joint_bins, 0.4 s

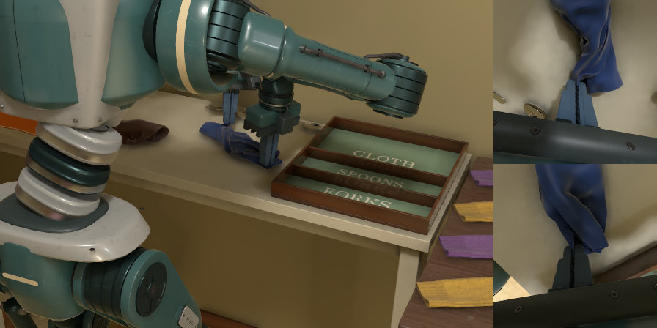R joints 57 51 -80 113 67 -77 -3, 385 -187 23, 0 10 -99, 90 -44 -4, 2. L joints 73 -9 -91 38 83 -83 -102, 523 -44 30, -13 1 -99, -50 86 8, 2. Torso joints 376. Base. Camera -886 -650 719, 82 33 -46, 38 -93 1

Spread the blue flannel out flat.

135 124 129 106 137 130 79 7 127 133 127 141 123 135 146 8 128 128 128 128
